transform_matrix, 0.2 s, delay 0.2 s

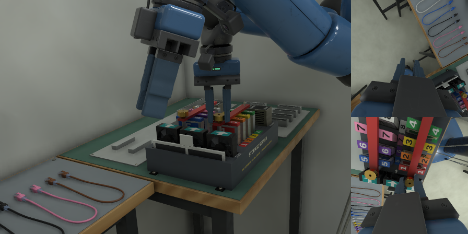R 382 193 127, -1 0 -100, -91 -42 1, 25. L 321 504 238, 22 26 -94, 77 -64 -1, 25. Base. Camera 48 850 352, 54 -79 -29, -84 -55 -7
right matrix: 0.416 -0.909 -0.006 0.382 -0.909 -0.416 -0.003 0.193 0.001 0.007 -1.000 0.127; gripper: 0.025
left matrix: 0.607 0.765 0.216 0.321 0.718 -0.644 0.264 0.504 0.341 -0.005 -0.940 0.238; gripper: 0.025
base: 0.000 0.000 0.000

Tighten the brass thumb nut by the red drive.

right matrix: -0.264 -0.965 -0.005 0.382 -0.965 0.264 0.000 0.193 0.002 0.004 -1.000 0.129; gripper: 0.039
left matrix: 0.607 0.765 0.216 0.321 0.718 -0.644 0.264 0.504 0.341 -0.005 -0.940 0.237
